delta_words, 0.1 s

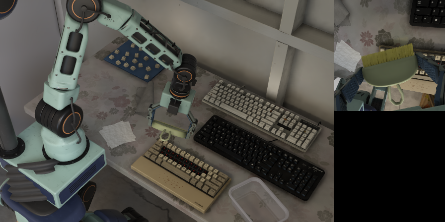R 12 1218 1124, -16 99 5, 94 17 -29, 120. Base. Camera 1332, 0 71 70, 100 0 0

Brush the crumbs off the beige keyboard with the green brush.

R left 10 down 1 near 61 tipnear 8 cw 6 tipleft 1 close 13 B500500500
